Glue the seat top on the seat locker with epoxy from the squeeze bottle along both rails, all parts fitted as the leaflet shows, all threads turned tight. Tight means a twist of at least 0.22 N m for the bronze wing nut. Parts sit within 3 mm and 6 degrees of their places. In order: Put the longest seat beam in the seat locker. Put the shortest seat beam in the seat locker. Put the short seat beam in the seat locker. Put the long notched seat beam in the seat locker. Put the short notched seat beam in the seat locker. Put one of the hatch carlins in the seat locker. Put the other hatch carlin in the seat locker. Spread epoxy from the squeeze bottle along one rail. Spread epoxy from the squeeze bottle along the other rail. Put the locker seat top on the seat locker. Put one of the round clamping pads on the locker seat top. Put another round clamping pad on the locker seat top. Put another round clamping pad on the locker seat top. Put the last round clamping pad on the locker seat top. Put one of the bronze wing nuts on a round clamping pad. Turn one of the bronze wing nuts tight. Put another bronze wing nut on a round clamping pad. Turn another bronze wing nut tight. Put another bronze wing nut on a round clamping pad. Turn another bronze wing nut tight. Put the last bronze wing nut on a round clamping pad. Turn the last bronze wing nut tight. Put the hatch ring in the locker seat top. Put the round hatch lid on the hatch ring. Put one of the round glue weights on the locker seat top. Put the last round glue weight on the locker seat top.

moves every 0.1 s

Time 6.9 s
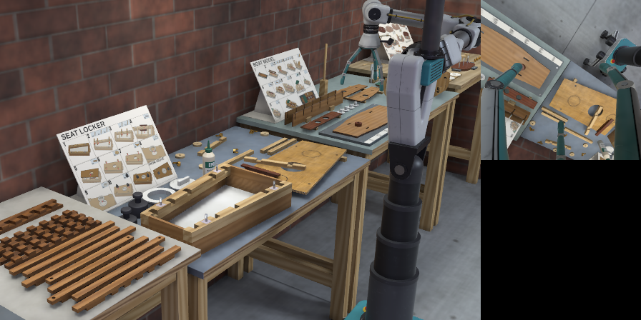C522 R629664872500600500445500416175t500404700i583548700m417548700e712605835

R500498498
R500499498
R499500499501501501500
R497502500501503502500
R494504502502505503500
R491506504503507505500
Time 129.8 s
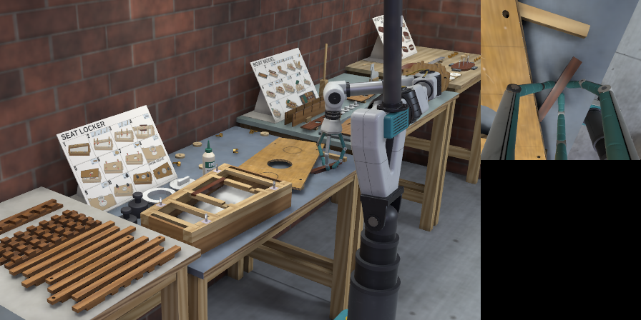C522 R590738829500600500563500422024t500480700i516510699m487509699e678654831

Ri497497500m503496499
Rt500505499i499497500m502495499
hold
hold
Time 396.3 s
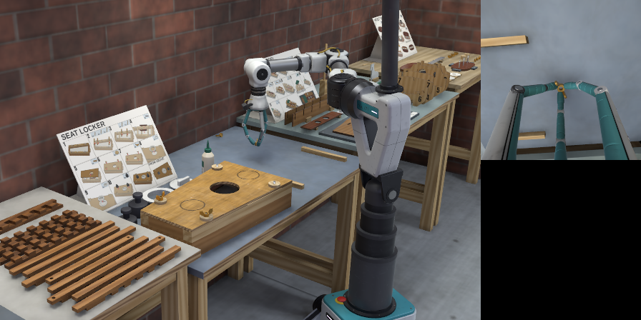C522 R519720843500600501461499592013t500487699i511507699m490505699e598646884

R489482406498452500500e426505498
R484482407499452500500e413506492
R482482407499452500500
R483483406499452500500
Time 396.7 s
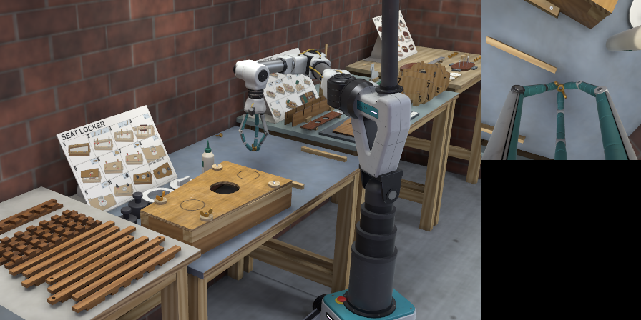C522 R514715815499600500421499561013t500487699i511507699m490505699e572647882

R487483405499452500500
R494484405499452501500
R501484405499452501500e407503446
R510484405499452501500e413501439
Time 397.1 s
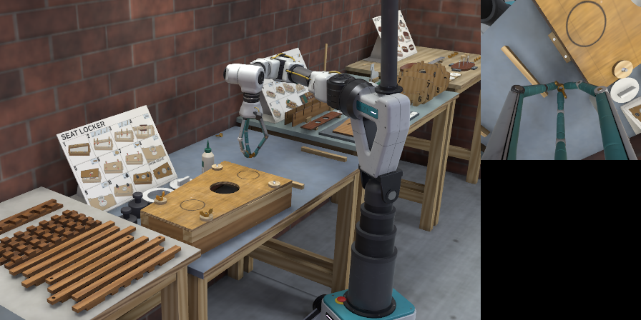C522 R511710786499600499401499514013t500487699i511507699m490505699e540649869

R517484406499452501500e419497431
R525484407500452501500e424495422
R531484410500452501500e432494416
R536483415500453501500e441494413
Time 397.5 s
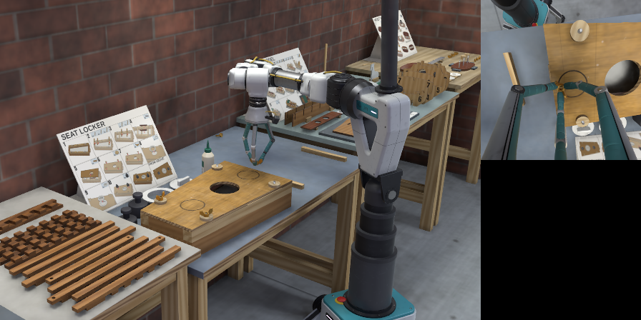C522 R516706758499600499407499464013t500487699i511507699m490505699e514648845

R538485422499456501500e453494416
R533492440499466501500e468497435
R524501460499477501500e482500457
R514505479
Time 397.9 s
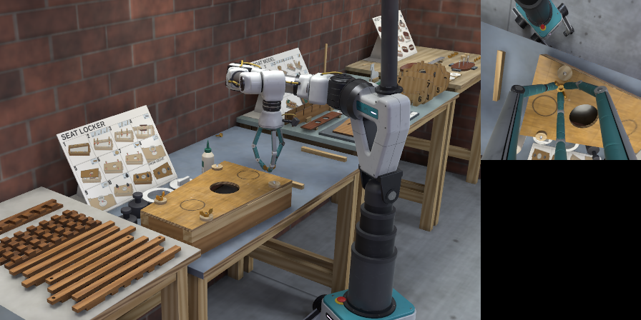C522 R526703737498600499429498430013t500487699i511507699m490505699e501646820

hold
R503501497499498500500
hold
hold
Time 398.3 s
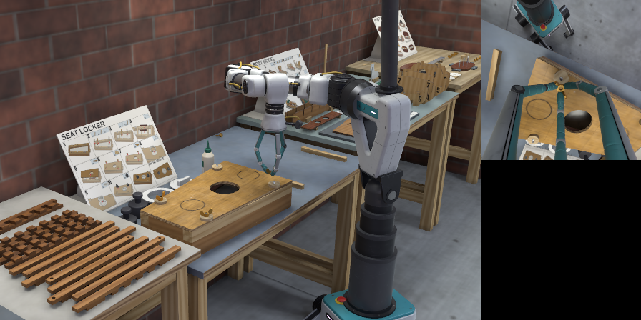C522 R528704735498600498432497427013t500487699i511507699m490505699e500647818

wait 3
R502499500
hold
hold
R505504499501500500500
R507509498
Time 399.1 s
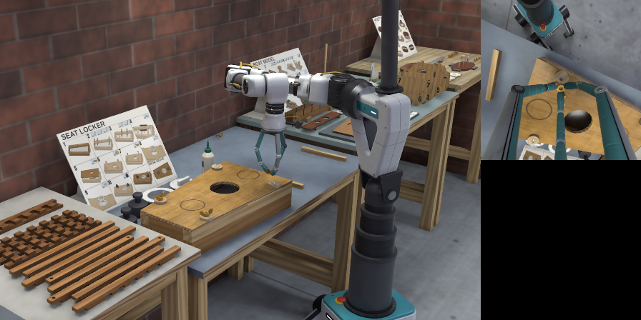C522 R528704735498600498432497427013t500487699i511507699m490505699e500647818

R509513496
R509513496
R507509496
R505505498
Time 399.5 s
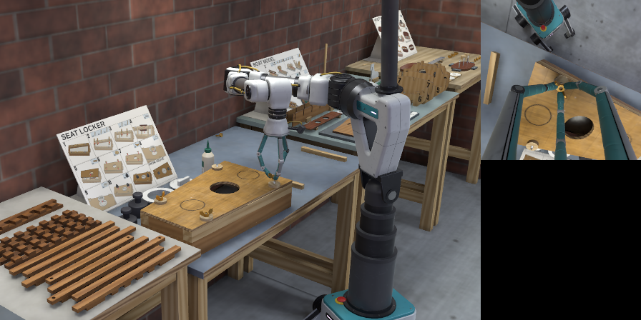C522 R530708734498600498432498427013t500487699i511507699m490505699e500649816

hold
hold
hold
R501500499500500501500
R500502499i494494498
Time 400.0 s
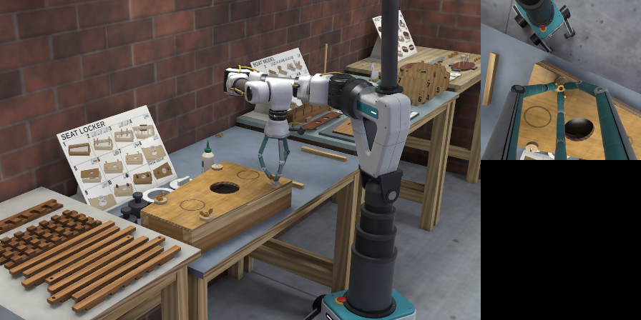C522 R531709734498600498432498427013t500487699i511507699m490505699e500649816

R500503499
R501504499500501501500
R501503499500508501500
R502503499500518500500
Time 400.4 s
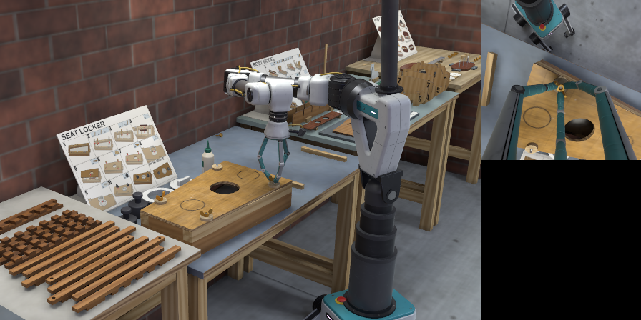C522 R530710734497600498431497428013t500487699i511507700m490505699e500650816

R502502500500537500500
R502501500500555500500e500499501
R503500500500569500500
R503500499500575500500
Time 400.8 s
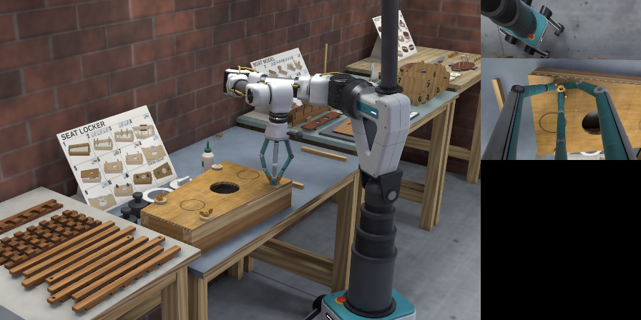C522 R530711734497600500406497467013t500487699i512507700m490506699e499649815

R503500499500578500500e500496499
R503499499500575500500i493496497
R502498499500556500500
R502496499500534500500
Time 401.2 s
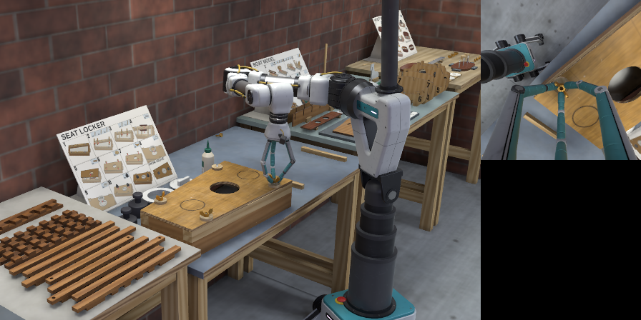C522 R531711734498600502410497543013t500487699i512507700m491507699e499648813

hold
hold
hold
hold
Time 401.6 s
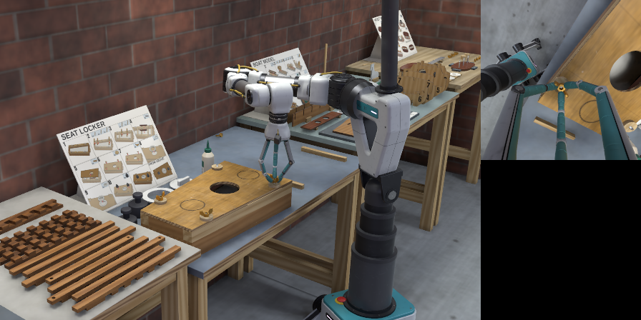C522 R531710734498600502416497554013t500487699i513507700m491506699e499648813

hold
R500497500499514499500t500502499i496498499m502498499
R498497501498529498500t500501500i500500501m500501500
R498497502497542498500t500499500i501500500m499501500
R498497503498547499500e505497516
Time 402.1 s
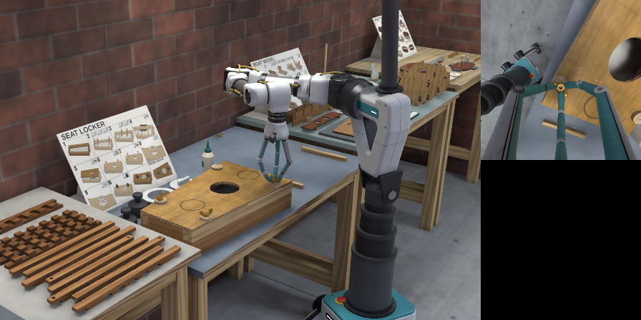C522 R530710734500600501430499571015t500485700i513507700m490507699e500648815

R500498504499549500500t500500499i501501499
R501498505500550500500t500502499i500501500
R502498505500550501500t500498499i505503500m494503500
R503497505500550500500t500501499i503502500m495502500
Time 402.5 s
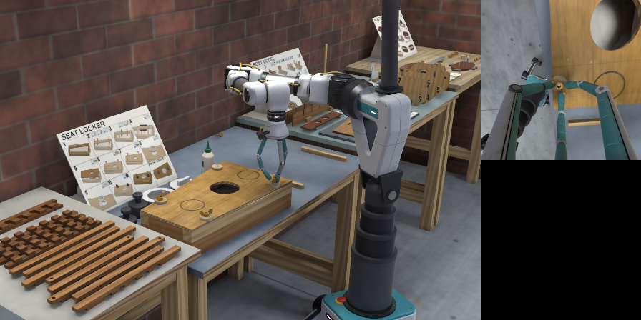C522 R530710735501600500474500597021t500480700i515508700m488508699e500647818

R505497504500550500500t500496499i506504500m492504500
R506497503500551500500t500491498i509505500m490505500e503494506
R506497501501551500500t500491498m491505500
R506497499501551500500t500492499
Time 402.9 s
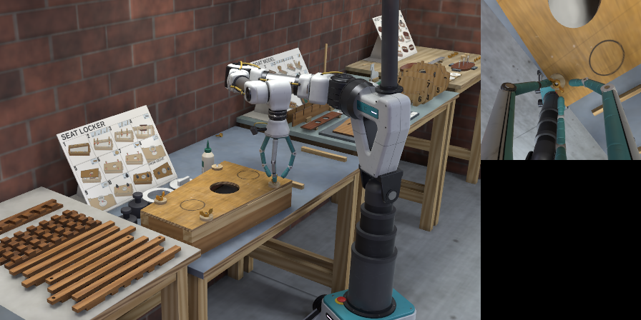C522 R532709737501600500526500597044t500470699i524514700m477514700e501646819

R506497497501550500500
R506498496500550500500
R506498496500550501500
R505499496500550501500t500501501
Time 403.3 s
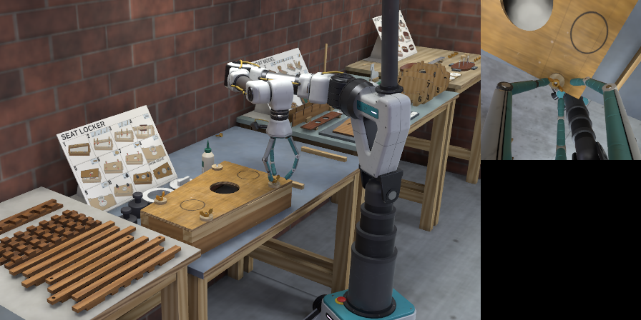C522 R533709736501600500571500570049t500466699i526515700m475515700e500644817

R504499499500550500500e502493502
R504499502500550500500t500503501e503493506
R506499505500550500500t500503500
R510499505500550500500t500504500
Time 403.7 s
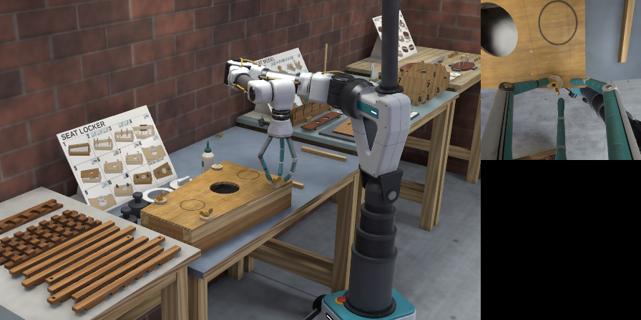C522 R534709736500600499597500524048t500467700i526515700m475515700e501642817

R515500501500549500500
R518500496501549499500t500504500
R519500488501549499500t500504499
R516499481500550499500t500505499
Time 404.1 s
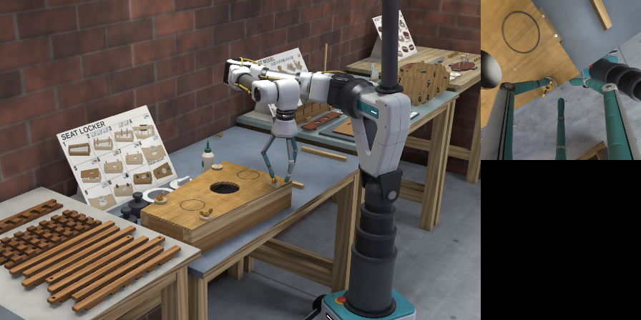C522 R538709735500600500596500473048t500467700i526515700m475515700e500641814

R510499474500550500500t500506499e493491473
R505498472500544500500t500506499
R505495483500512500500t500507499
R508490497500475500500
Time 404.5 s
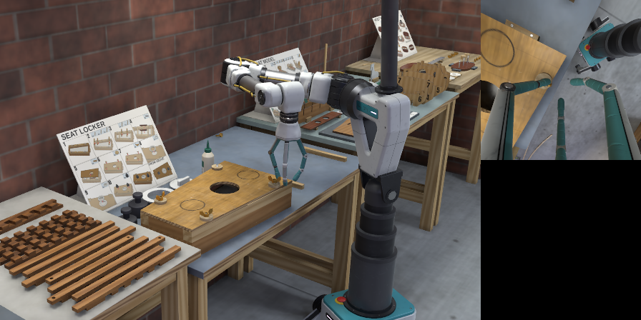C522 R540709728500600500575500434047t500469700i526515700m475515700e498638805

R509486511500444500500t500506499
R507485519500429500500t500503499e504505523
R498488522500423500500t500500499e507506530
R488491522500421500500t500497501
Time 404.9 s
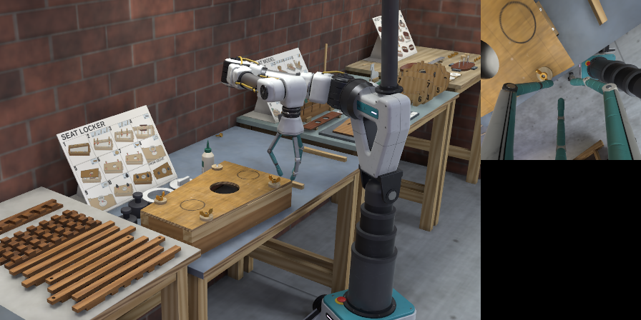C522 R542705732500600500600500491043t500475698i526515700m475515700e499639809

R479495517500421500500t500496501
R473497511500421500500
R470498502500421500500
R470499494500420501500e502512510
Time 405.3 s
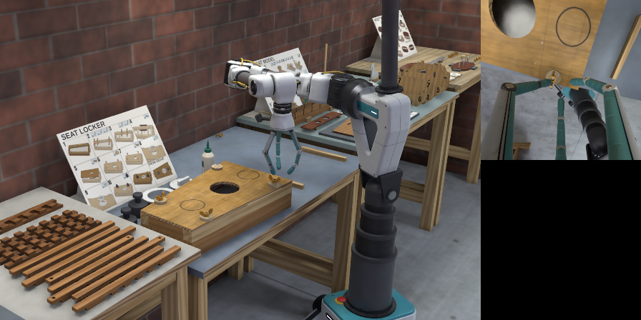C522 R534704737501600500574500568046t500471699i526515700m475515700e501643818

R473499487500420501500e499508499
R476499481500420501500e497505490
R483499477500420501500
R489499475500421501500
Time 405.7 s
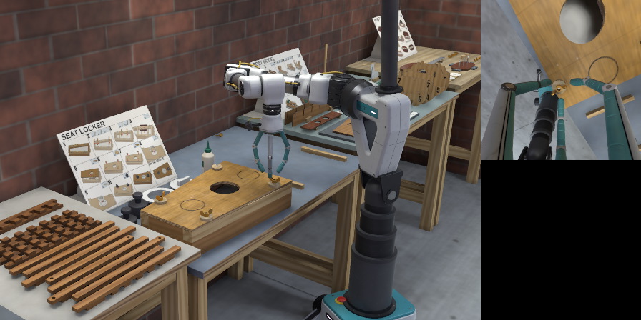C522 R526704732501600500499500600046t500471699i526515700m475515700e500645815

R497499474500421501500
R504499476500421500500
R511500483500420500500e496504481
R516501491500421500500
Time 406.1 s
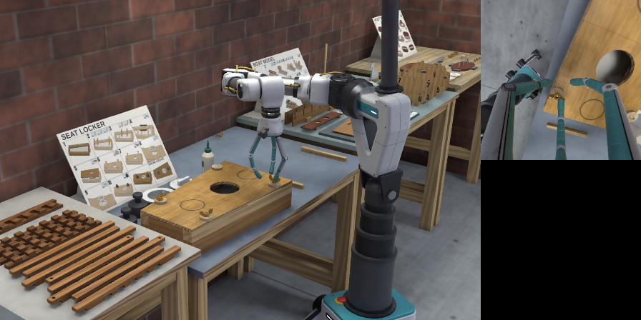C522 R526704725500600501425500566046t500471699i526515700m475515700e497647807

R518505500499421500500
R519508505499421500500
R517512510500421500500
R514513512500428500500
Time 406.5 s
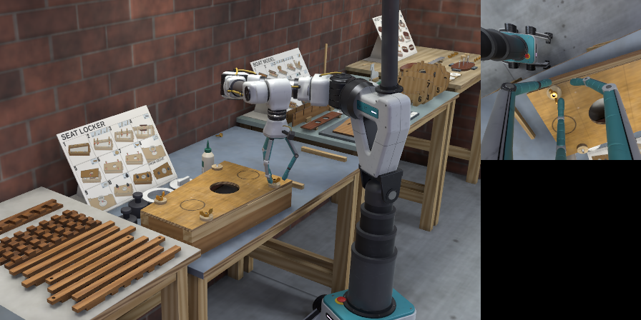C522 R531706726500600500401500488046t500471699i526515700m475515700e497650806

R507510511500467500500
R499506509500512500500e504502515
R495502507500550500500e503498517
R495501506500569500500e503496516
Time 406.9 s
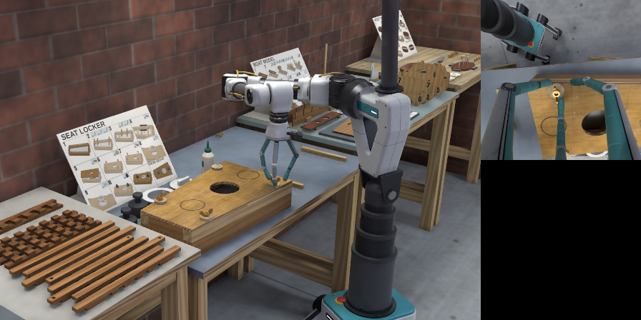C522 R531709729500600500403500475046t500471699i526515700m476516699e498652809

R498500505500576500500m499499500e503496512
R501500504500579500500e503496508
R503499501500579500500m496497500e502496504
R502499497500580500500
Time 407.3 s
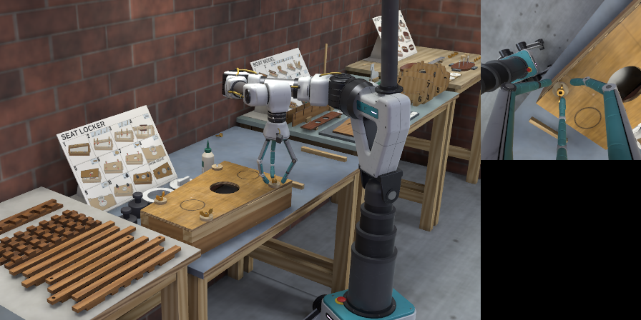C522 R530709730500600500415500553045t500471699i526515700m478517699e498650811

R500499495500579500500m495496501
R497499493500580500500m495495501
R492499494500579500500m495495500e501495502
R488499496500580500500m497494500
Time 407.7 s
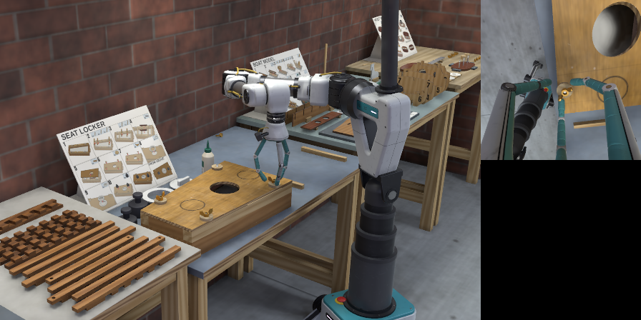C522 R529709729500600500483500599048t500471699i526515700m473517700e498650810

R484499500500580500500
R483499506500580500500
R485499513500579500500m501495499
R487499519500579501500m503494499
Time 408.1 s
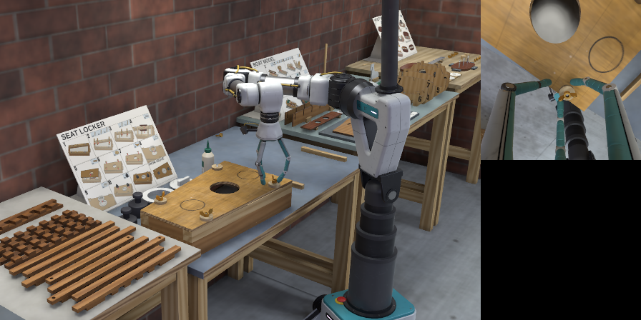C522 R524709730501600500562499578049t500471699i526515700m470516700e499648814

R493499524500579501500e512495533
R500499528500579501500m505495498
R509499529500579500500m506495498
R518499528500580500500m507496498
